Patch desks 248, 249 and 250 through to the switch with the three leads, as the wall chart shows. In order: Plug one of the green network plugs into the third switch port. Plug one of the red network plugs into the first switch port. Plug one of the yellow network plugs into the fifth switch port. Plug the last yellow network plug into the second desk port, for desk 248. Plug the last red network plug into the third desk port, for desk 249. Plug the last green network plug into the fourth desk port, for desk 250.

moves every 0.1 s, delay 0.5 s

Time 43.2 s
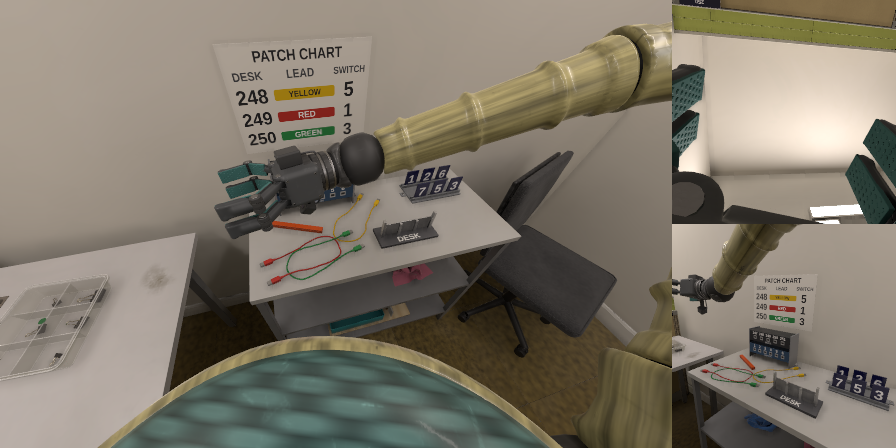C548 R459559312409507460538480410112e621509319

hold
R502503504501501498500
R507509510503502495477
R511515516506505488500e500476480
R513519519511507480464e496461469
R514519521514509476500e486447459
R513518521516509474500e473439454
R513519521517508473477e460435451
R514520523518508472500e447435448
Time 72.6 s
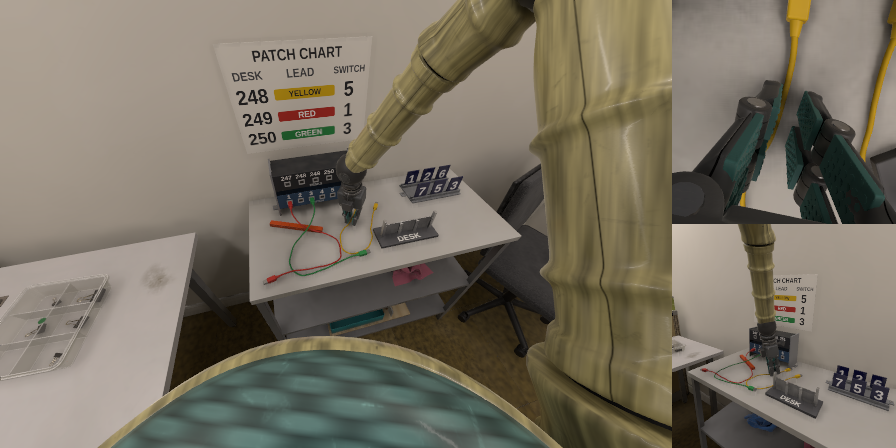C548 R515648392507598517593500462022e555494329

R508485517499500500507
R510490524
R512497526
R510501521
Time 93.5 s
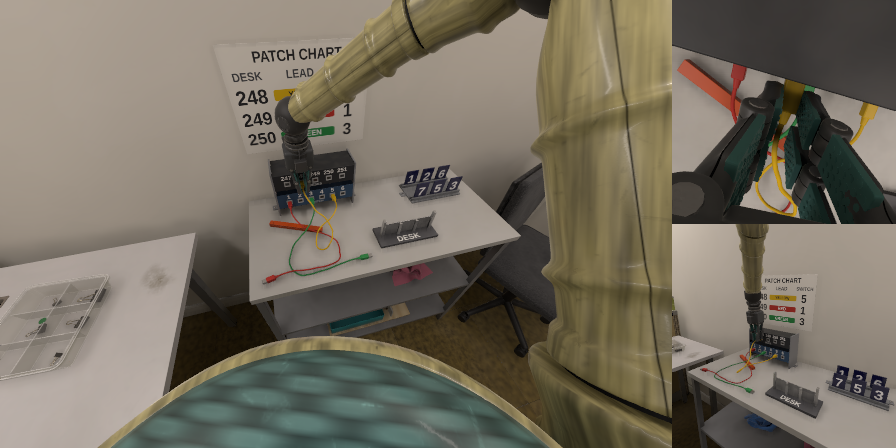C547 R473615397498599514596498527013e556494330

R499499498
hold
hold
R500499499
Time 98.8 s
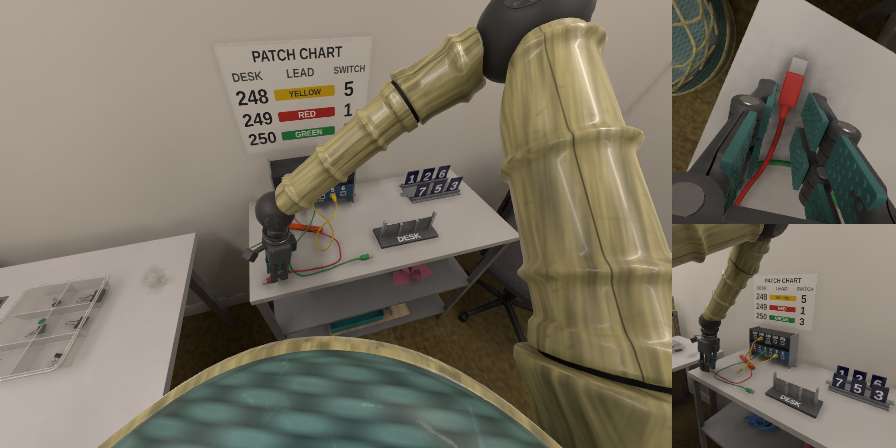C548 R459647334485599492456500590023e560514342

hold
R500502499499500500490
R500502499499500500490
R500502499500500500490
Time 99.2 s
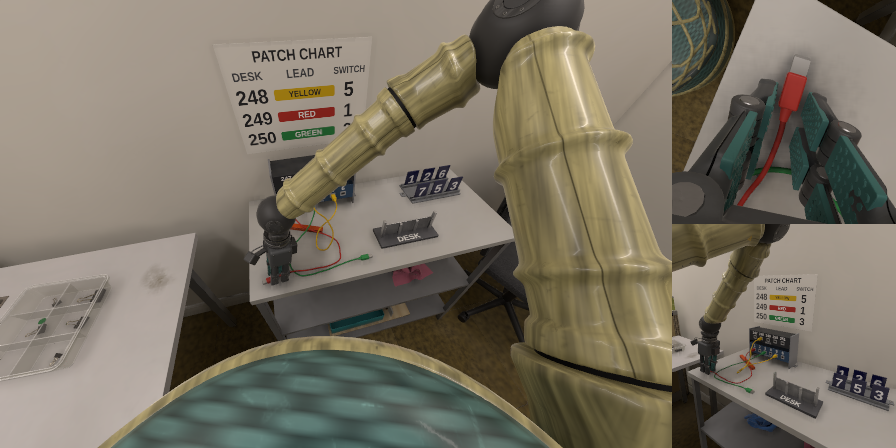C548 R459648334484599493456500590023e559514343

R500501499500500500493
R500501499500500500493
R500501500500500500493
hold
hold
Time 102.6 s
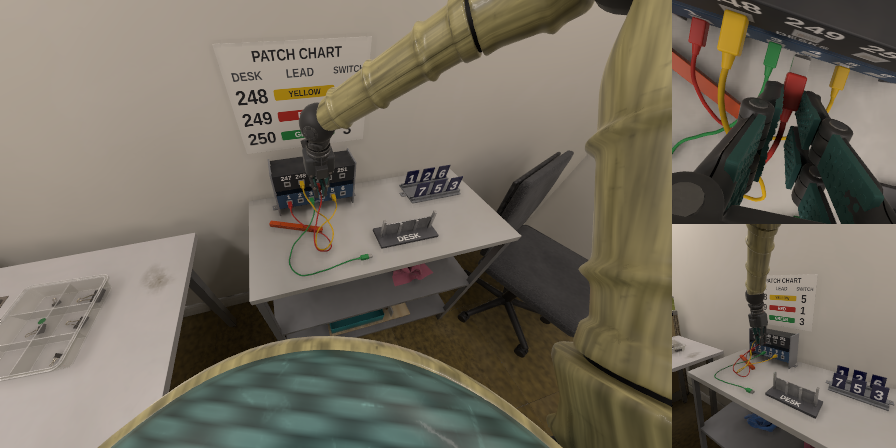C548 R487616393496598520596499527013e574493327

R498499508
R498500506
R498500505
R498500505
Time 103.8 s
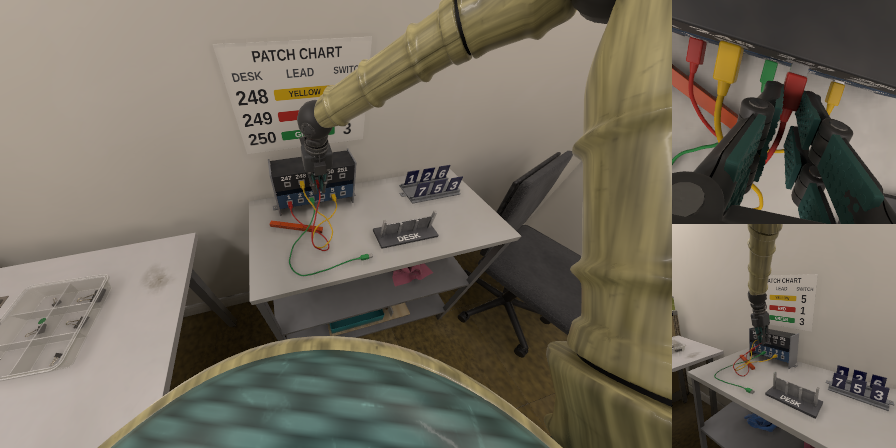C548 R486616397496598520596499527013e572495329

Re500502502
R498501506
R500501503
R500501500502500501500
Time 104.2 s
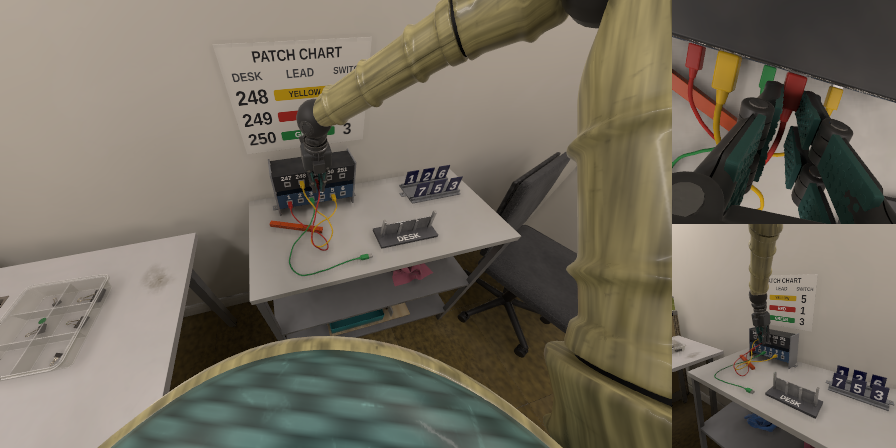C547 R485616400496598519596498527013e572498331

R501500498
hold
R500500498
hold
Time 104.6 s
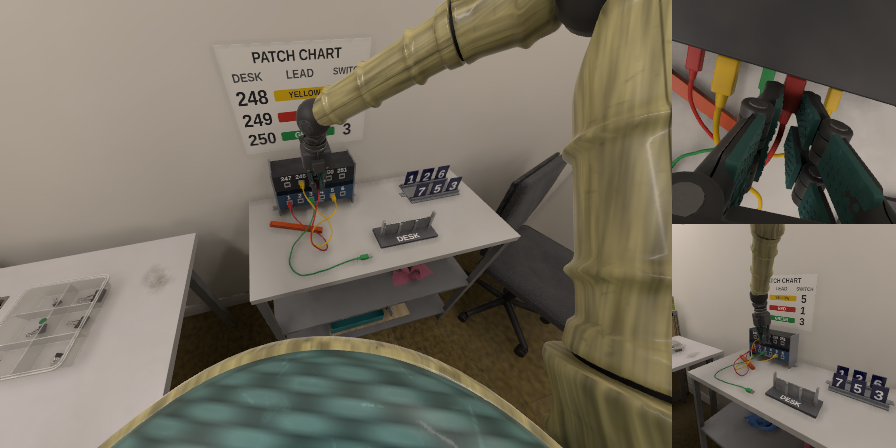C548 R485616400496598519596498527013e572498331

hold
R500500500500500500500
hold
hold
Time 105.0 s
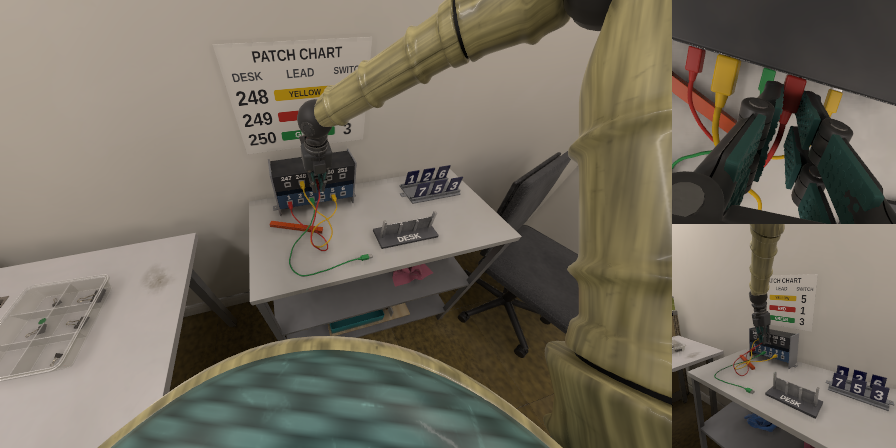C548 R485616399495598521596499527013e573497330

hold
R500500499500500500511
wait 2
R500499500
hold
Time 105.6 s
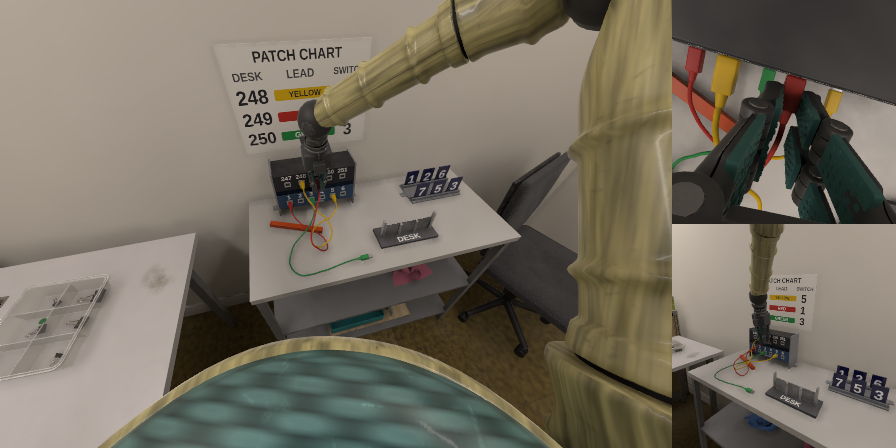C548 R485616399495598521596499527013e573497330

hold
R500491497
R502482491500500500503
R508479478500501500503
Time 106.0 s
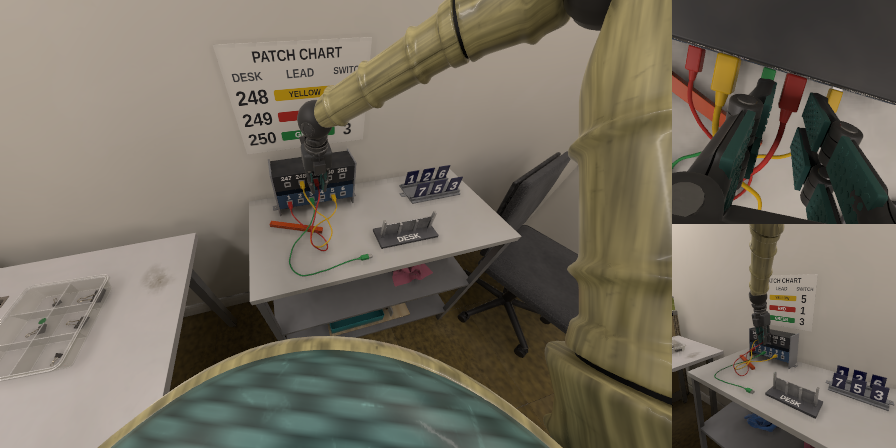C548 R485616399495598521596499527025e573497330

R513483466501505502506e516476475
R518491462503515505500e512469468
R522500463505525508505e500463462
R523505466506530511500
R522507468505530513500
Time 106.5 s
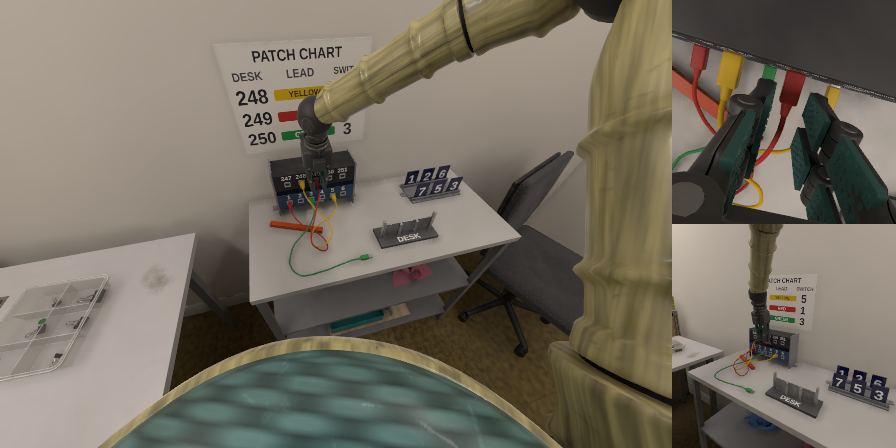C548 R485612397495598521596499527027e574494327

R521508471504528514500
R520509473503527513500e448467455
R520511472498529509500e457479468
R520514472492530505500e483493488
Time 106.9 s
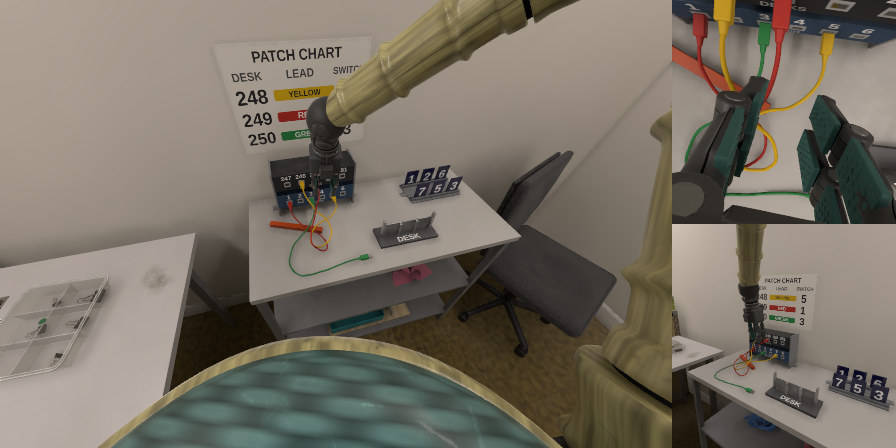C548 R493608383493596527600506506038e577481314

R521519476488531502500e499503506
R520524478486531500500e502509516
R514526479486531497500e495512521
R511527481486530494500
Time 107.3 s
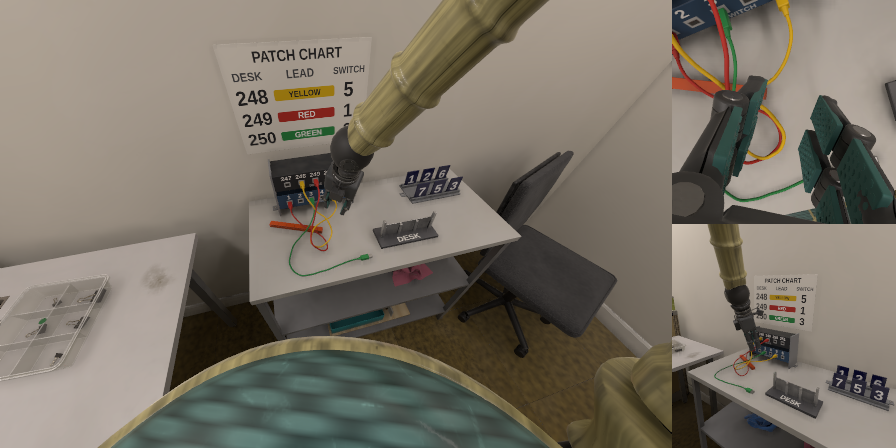C548 R503612370488592538590526465038e560464294

R511533484488525493500
R511538486490518493500e474522530
R507534490494510495500e478520525
R504524494
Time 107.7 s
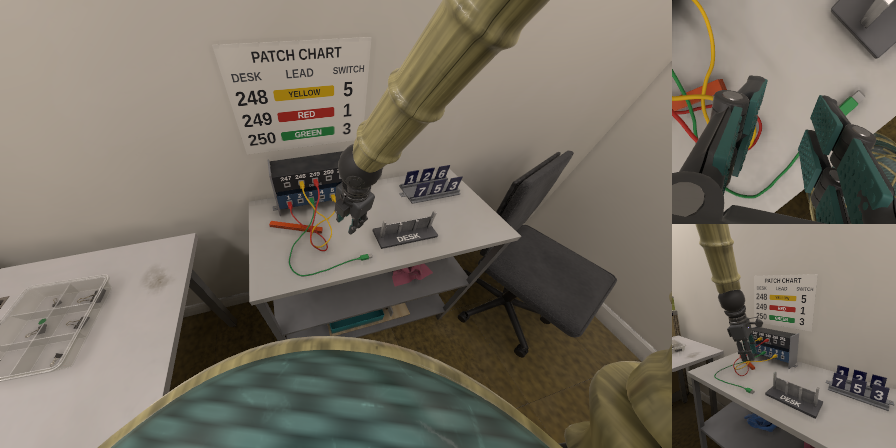C548 R513621357501597525559520421038e554465295

R502513496499500499500
hold
R500501500500500500500
hold
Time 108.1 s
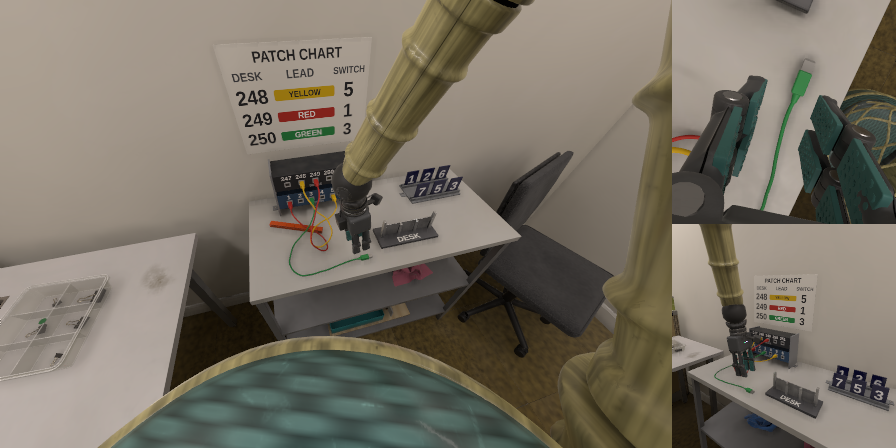C548 R518636351515599506530501405038e545473307

R500500500500500500492
R500505500500501500500
R500513501500502500485
R500517501
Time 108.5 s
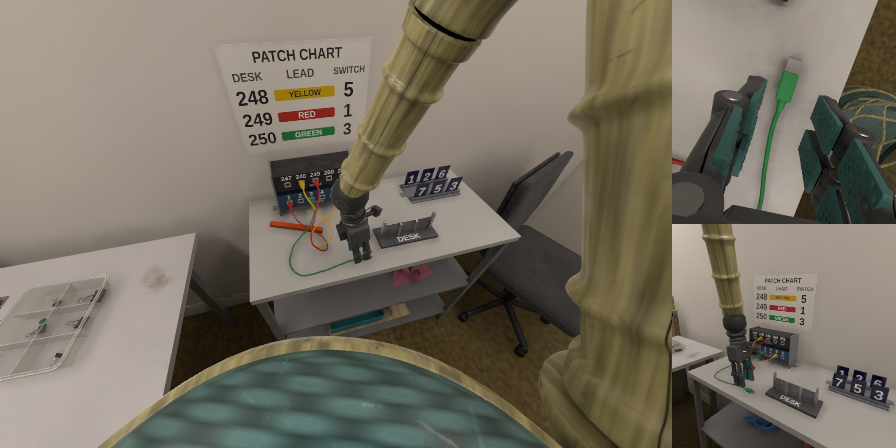C548 R518641350517598504529499404038e542475309

R500516500
R499511499
R500507499
R500504500
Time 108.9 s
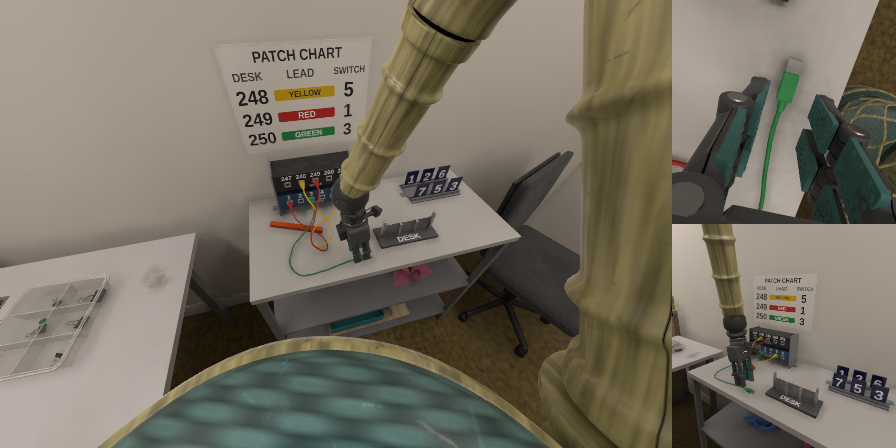C548 R518642350517598504528500404030e541476309

R500502500500500500477
R500503500500500500500
hold
hold
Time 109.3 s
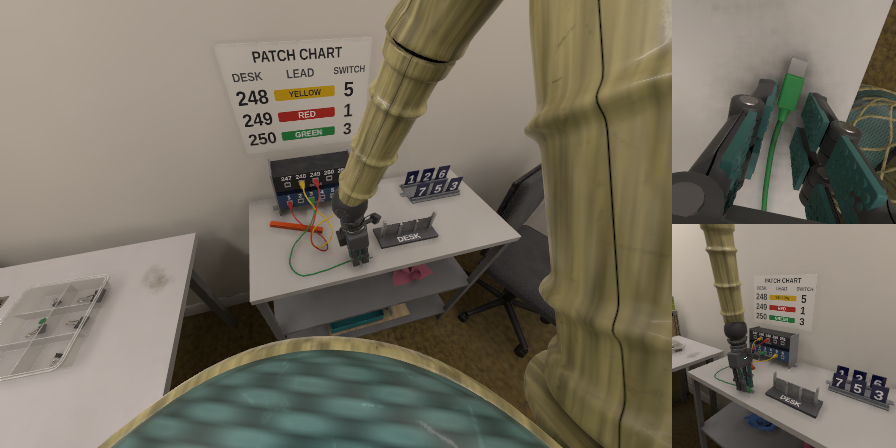C548 R518648350517598504527499404023e535480313

hold
hold
R500493500e509496497
R500482500500499501500e517488490
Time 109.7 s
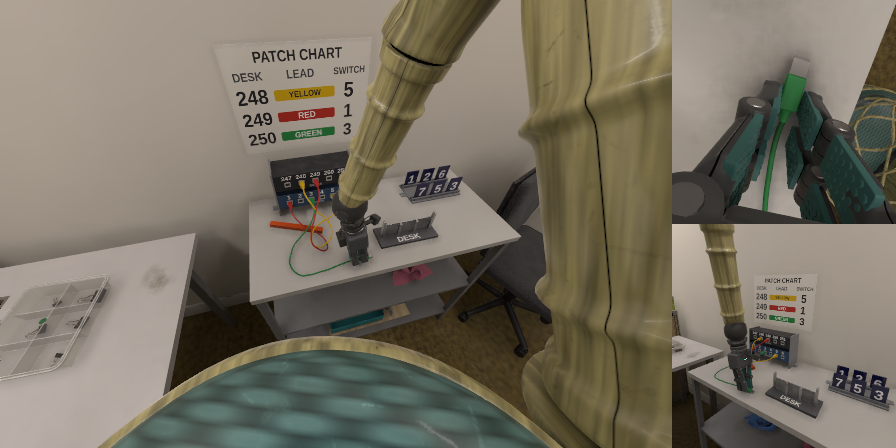C548 R518649350517599505527500404014e535480313

R501468500504494503500e523477477
R500459500507487505500
R498458502510479506500
R497462505511474506500
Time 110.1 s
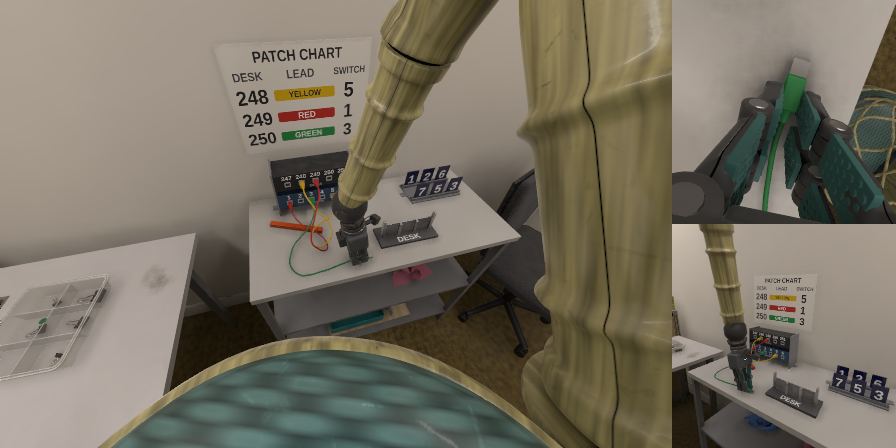C548 R518649350517598504527500404013e535480313

R496465508512471504500e519478465
R494466513513470502500e513482468
R491470519513470500500e501487474
R488475525511471497500e499493484
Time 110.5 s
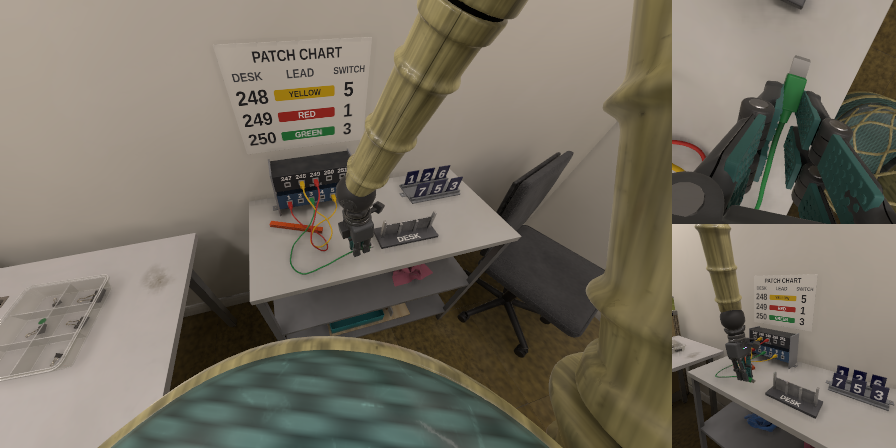C548 R518634350510599514540509409013e544471304

R487484527506474494500
R488492526501478492500
R489496528497478491500
R487498531494476489500
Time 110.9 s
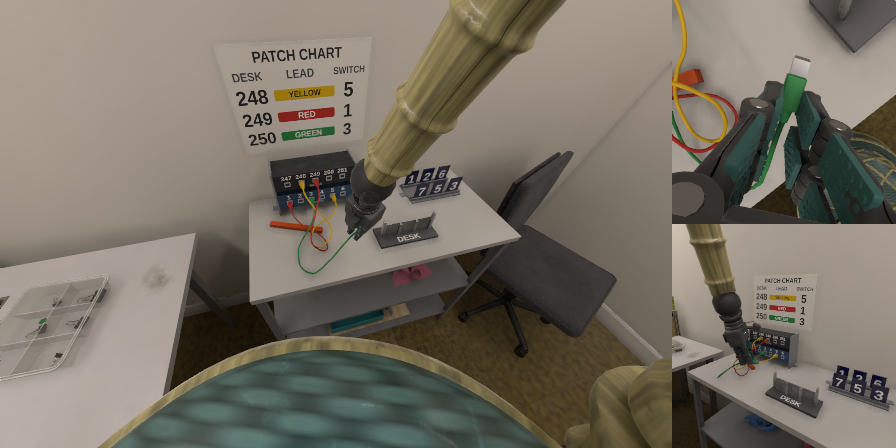C548 R515618356493594534577527442013e551460286

R485500534493473488500
R484502536493470490500
R484503537493471492500
R485504539494479494500e509542541
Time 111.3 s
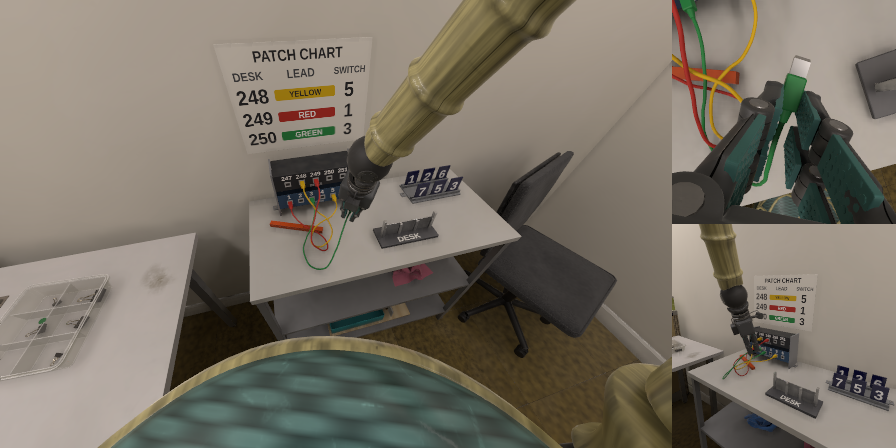C548 R510613367491594534595518475013e570466295

R485505538495487497500e499534534
R488506530498494499500e493522522
R493504519
R498501508501500500500
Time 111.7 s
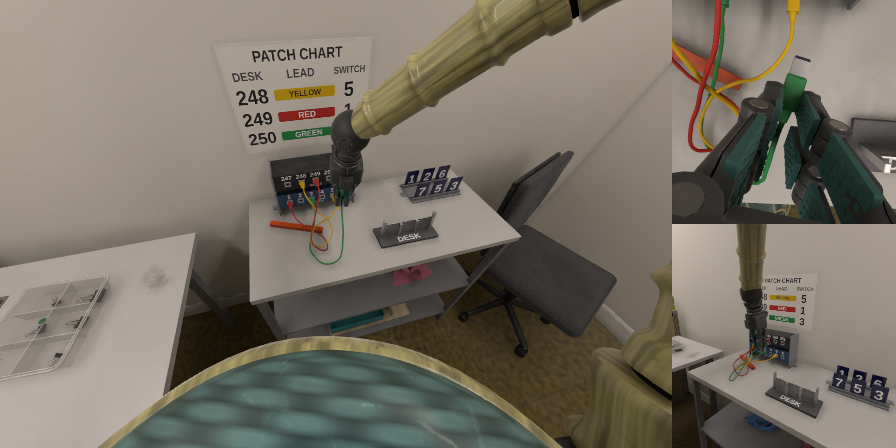C548 R504613381494597522599503511013e584480312

hold
hold
hold
hold
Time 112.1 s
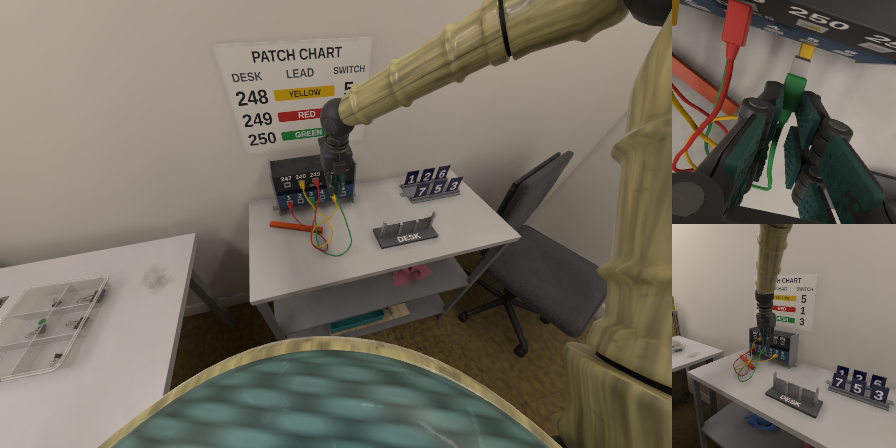C548 R498616396495599515596500527013e584496327

R498500504
R497500508500499499500
R497500507
R498500505
R499499505501500500500
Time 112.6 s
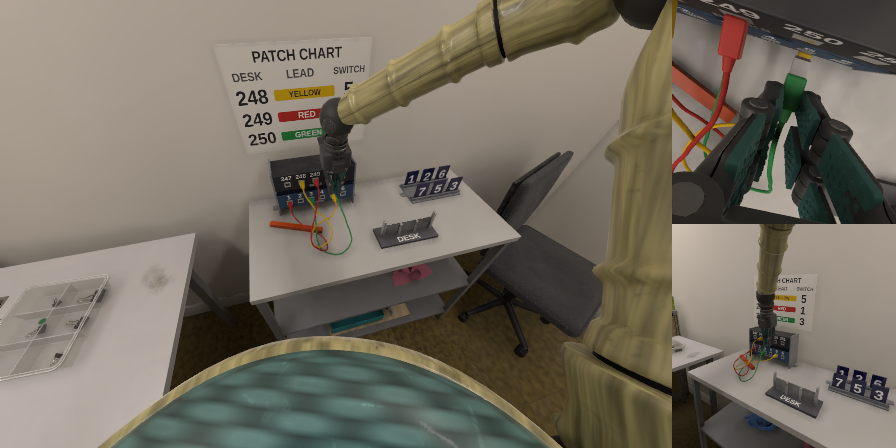C548 R498615397495599515596500527013e584496327

R499500505
R499500504
hold
hold
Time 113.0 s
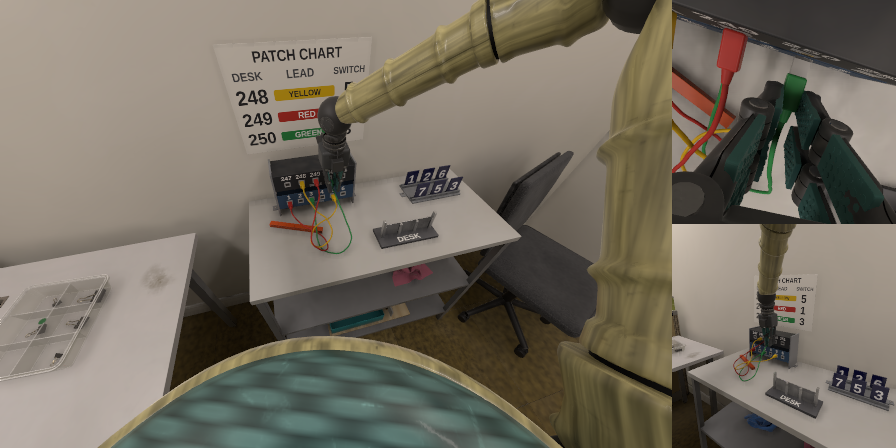C548 R497616399496599515596499528013e582498329

hold
R498500504
R497500508
R497500511
